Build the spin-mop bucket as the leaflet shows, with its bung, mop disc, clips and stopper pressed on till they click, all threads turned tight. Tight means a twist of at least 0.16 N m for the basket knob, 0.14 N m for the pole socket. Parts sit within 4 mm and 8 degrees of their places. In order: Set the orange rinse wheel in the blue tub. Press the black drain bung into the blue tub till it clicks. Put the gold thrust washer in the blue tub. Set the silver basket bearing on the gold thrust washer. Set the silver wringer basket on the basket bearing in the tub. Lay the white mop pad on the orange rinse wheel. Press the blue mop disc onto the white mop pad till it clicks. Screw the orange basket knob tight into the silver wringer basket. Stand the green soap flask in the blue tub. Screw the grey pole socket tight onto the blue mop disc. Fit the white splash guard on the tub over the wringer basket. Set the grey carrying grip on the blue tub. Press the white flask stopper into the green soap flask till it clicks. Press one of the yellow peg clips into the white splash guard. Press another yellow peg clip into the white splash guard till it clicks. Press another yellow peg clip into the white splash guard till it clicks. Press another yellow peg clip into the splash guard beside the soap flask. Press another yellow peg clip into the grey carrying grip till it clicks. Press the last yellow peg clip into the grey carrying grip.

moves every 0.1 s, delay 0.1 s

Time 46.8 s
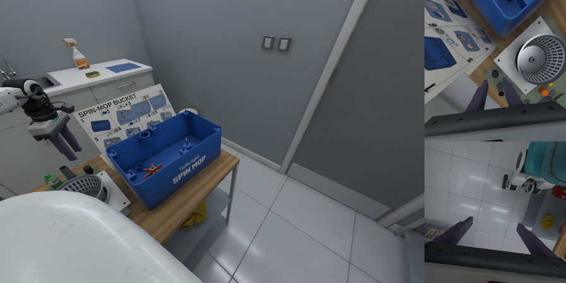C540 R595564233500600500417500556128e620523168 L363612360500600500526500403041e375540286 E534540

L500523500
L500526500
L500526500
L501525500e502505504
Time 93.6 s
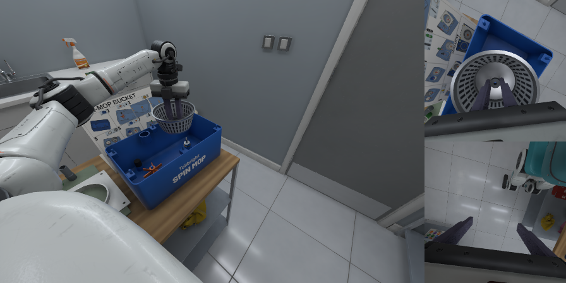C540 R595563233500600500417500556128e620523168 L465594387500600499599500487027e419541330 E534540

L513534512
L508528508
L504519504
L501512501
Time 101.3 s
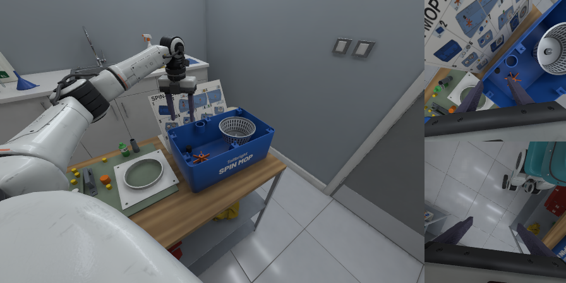C540 R595563233500600500417500556128e620523167 L469588391500600501599500487070e428539334 E534540

B489499541
B493499527
L502500500 B497500512
R501501499 L503500500
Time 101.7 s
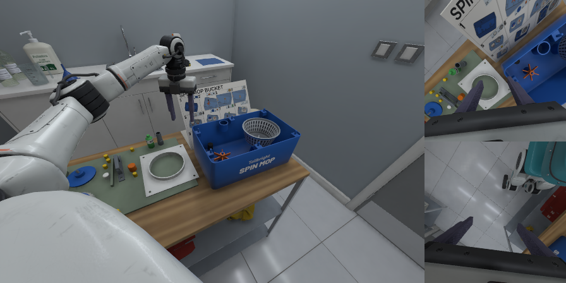C540 R595563233500600500417500556128e621523169 L469587391500600501599500487070e425539333 E534540

hold
hold
hold
hold
hold
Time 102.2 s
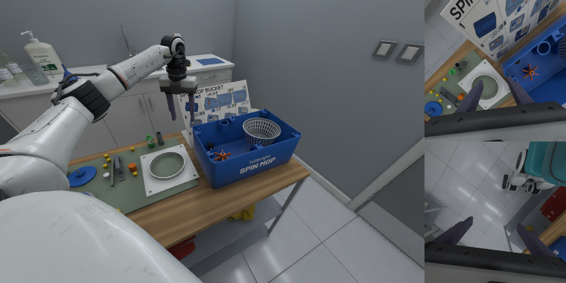C540 R595563233500600500417500556128e620523168 L470587391500600501599500487070e425539333 E534540

L496499496500500500540
L490499492500500500540
L480501486500500500540
L473504480500500500540
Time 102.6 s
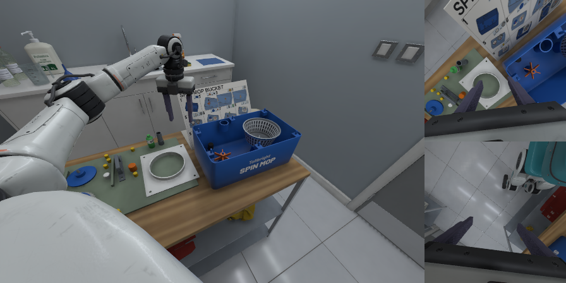C540 R595563233500600500417500556128e620523168 L465587387500600501599500487093e419539330 E534540

L467509474500500500535
L463514471
L460517469499501500500
L459518469
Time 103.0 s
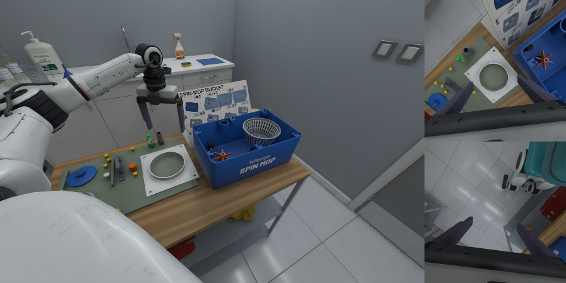C540 R595563233500600500417500556128e620524168 L447594373500600502599501486128e400540319 E534540

L459519468
L460519468
L460518468
L459518469499501500500
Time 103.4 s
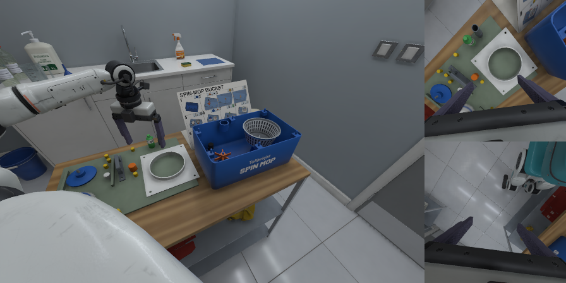C540 R595563233500600500417500556128e620524168 L431602361500600501599501486128e383535302 E534540

L459519469e477486459
L460519469e481487459
L460518469
L459518468
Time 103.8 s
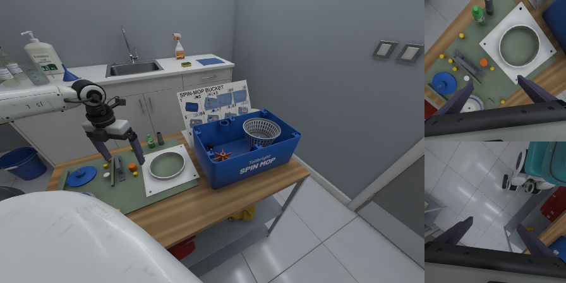C540 R595564233500600500417500556128e620524168 L413610347500600501599500485128e375529283 E534540

L459518468499501500500
L459519469
L459519469e496492465
L460518469500500500500e497495465
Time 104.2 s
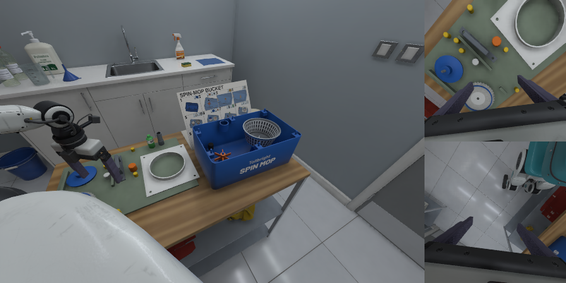C540 R595564233500600500417500556128e620523168 L392620331500600500599500484128e372523267 E534540

L461517470
L463516472
L469514477
L476511482
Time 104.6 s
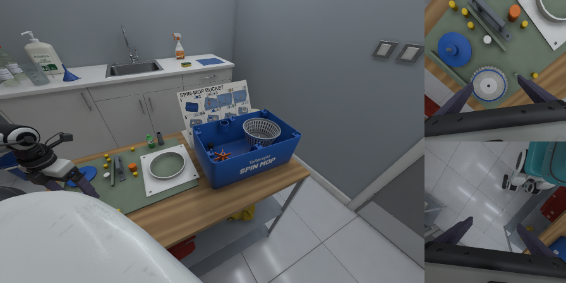C540 R595564233500600500417500556128e620524168 L378626321501600501599500484128e372521256 E534540

L484508488e500503491
L491505493
L496502497
hold
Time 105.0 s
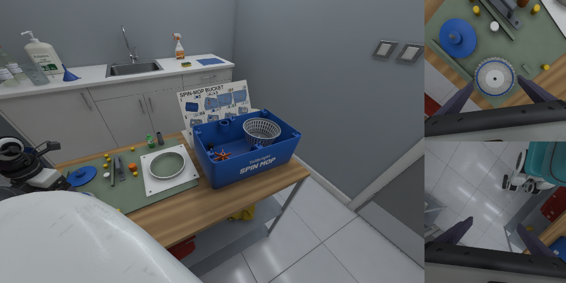C540 R595563233500600500417500556128e620524168 L374628317500600500599500484128e372522253 E534540

hold
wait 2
L500500500500501500500
L500501500
L501503500
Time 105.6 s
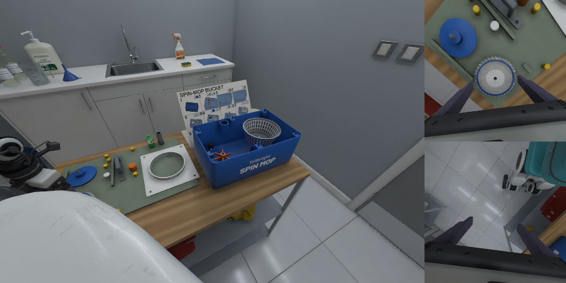C540 R595563233500600500417500556128e620523168 L373628317500600500599500483128e372521253 E534540

L501506501
L501511501
L500514501
L500512500
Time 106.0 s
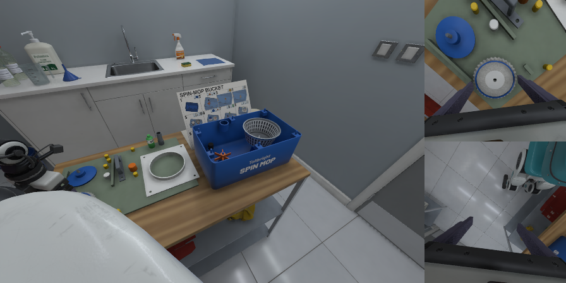C540 R595563233500600500417500556128e620523168 L374633317500600500599500483128e371523255 E534540

L500508500
L500504500
hold
hold
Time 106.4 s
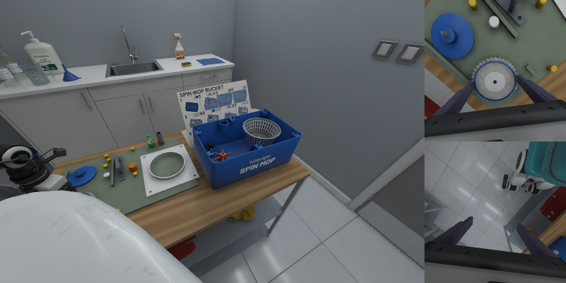C540 R595563233500600500417500556128e620523168 L374635317500600500599500483128e371523256 E534540

L500500500500500500487
hold
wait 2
L500499500
L500494500
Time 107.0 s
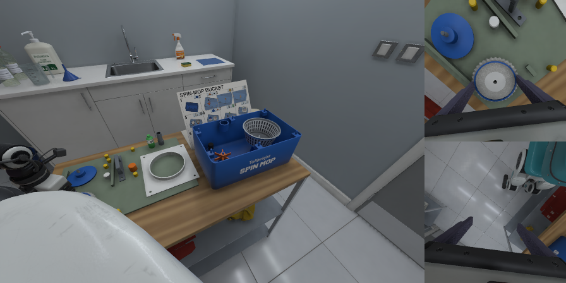C540 R595563233500600500417500556128e620524168 L374635317500600500599500483120e371523256 E534540

L501488500500500500494
L506480502500501500500e501497492
L513474506500502500500
L522474510500503500500
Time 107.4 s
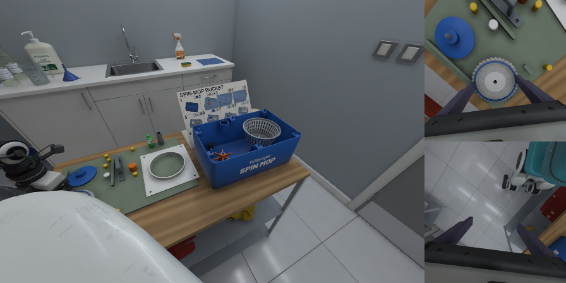C540 R595563233500600500417500556128e620524168 L377627319500600501598500482120e372521253 E534540

L531478513499504500500
L539481517499505500500
L544482519500506499500e499504519
L547482520500506499500
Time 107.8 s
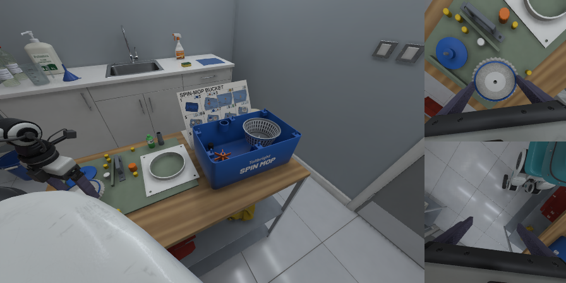C540 R595564233500600500417500556128e620524168 L390619324500600500597500475120e372520260 E534540

L547482520500506500500
L547482519500506500500
L547482520500506499500
L546482520500507499500
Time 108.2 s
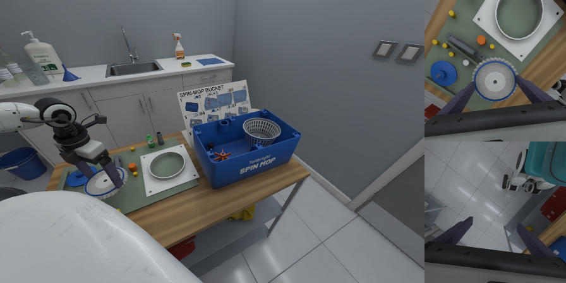C540 R595563233500600500417500556128e620523168 L411610333500600500594500467120e373523274 E534540

L546483520500507499500e508518539
L547483520500506500500
L547482520501506500500
L546482520500506500500
